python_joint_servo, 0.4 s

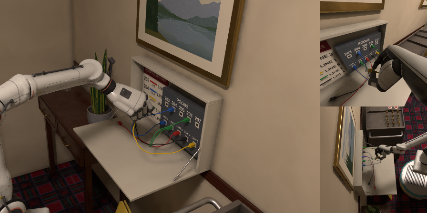R joints -41 -7 102 -58 62 91, 574 310 200, 36 43 -83, 78 -63 1, 1, tips 24 49 155, 26 79 157, 9 64 89, -15 61 79, -31 60 72. Torso joints 433. Base. Camera 298 -845 821, 27 86 -44, 96 -26 7
arm.servo_j([-0.722, -0.122, 1.786, -1.013, 1.085, 1.590])
arm.gripper.move(0.001)
arm.move_thumb(0.024, 0.049, 0.155)
arm.move_index(0.026, 0.079, 0.157)
arm.move_middle(0.009, 0.064, 0.089)
arm.move_ring(-0.015, 0.061, 0.079)
arm.move_little(-0.031, 0.060, 0.072)
torso.move(0.433)
base.move(0.000, 0.000, 0.000)

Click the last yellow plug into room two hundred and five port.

arm.servo_j([-0.697, 0.054, 1.604, -1.197, 1.321, 1.741])
arm.gripper.move(0.000)
arm.move_thumb(0.026, 0.069, 0.145)
arm.move_index(0.030, 0.060, 0.146)
